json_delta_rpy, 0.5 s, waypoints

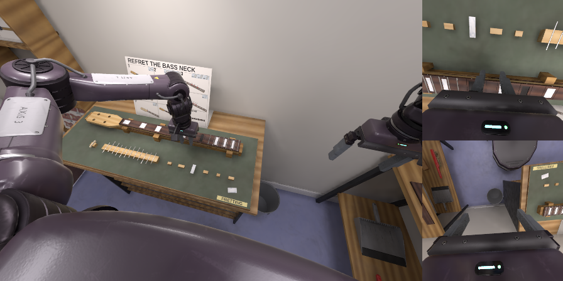R 420 -292 304, 0 0 -100, 0 100 0, 110. L 492 235 85, 0 0 -100, -2 100 0, 32. Base. Head 16 54. Camera 126 20 673, 56 16 -82, 27 -96 0

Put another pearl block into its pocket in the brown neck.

{"right": {"position": {"x": 0.0, "y": -0.4, "z": 0.6}, "rotation": {"roll": -0.1, "pitch": 0.0, "yaw": 0.0}}, "left": {"position": {"x": -78.5, "y": -47.7, "z": -19.9}, "rotation": {"roll": 0.2, "pitch": -0.4, "yaw": 0.0}}}
